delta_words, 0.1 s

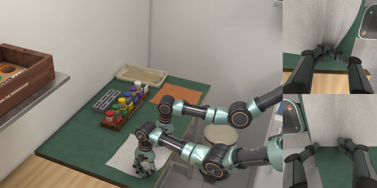R 124 1084 1244, -2 100 0, -90 -2 44, 49, tips 0 -37 143, 12 27 147, -12 31 146. L 31 1091 1063, -2 100 1, 90 2 -44, 0, tips 0 7 142, 12 -4 145, -12 -5 144. Base. Camera 1106, 1 54 84, 100 -2 0

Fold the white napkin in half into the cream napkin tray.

R right 3 up 3 near 4 tipaway 0 close 10t500509502i500500500m500497501 L down 2t500488494i500511494m500511495
